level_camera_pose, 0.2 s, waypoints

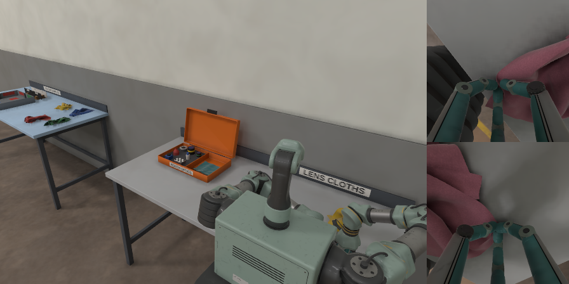R 549 952 867, 2 100 2, 96 -1 -28, 0, tips 0 -9 144, 4 1 142, -6 4 144. L 360 954 824, -3 100 0, 58 1 81, 5, tips 0 13 142, 8 -4 141, -8 -5 141. Base. Camera 966, 0 43 90, 100 -1 0
R637738467502600502596499472000t500500500i500500500m500500500 L590739456497600500558501581005t500500500i500500500m500500500 B500500500

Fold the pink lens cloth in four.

Rt500511494i488494492m514491491 L590739456497600500558502581011t500502502i503498502m497499502
